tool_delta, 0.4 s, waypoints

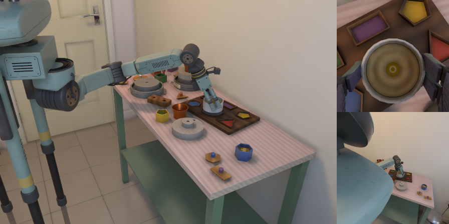R 198 579 1150, 45 89 5, 12 -1 -99, 88. Base. Camera 650, 0 48 88, 100 0 0

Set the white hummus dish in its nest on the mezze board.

R499498504500500500490 B500500500
